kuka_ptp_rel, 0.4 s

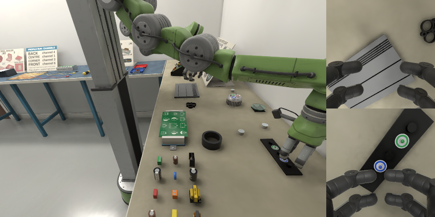R joints 25 43 14 31 146 107 80, 606 -449 29, 0 0 -100, 76 65 0, 9, tips 18 -12 130, 18 13 131, -18 13 130, -18 -13 130. L joints -26 -49 84 75 56 -143 136, 351 65 105, 0 1 -100, -60 -80 -1, 47, tips 18 32 131, 18 -31 131, -18 -31 131, -18 32 131. Torso joints 775. Base. Camera 273 -784 413, -12 85 -51, 99 9 -8

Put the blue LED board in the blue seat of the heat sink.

R: PTP_REL {A1 0.03, A2 2.04, A3 -4.04, A4 -1.58, A5 2.31, A6 -4.92, A7 2.28}
R: GRIP(9.2)
L: GRIP(47.7)
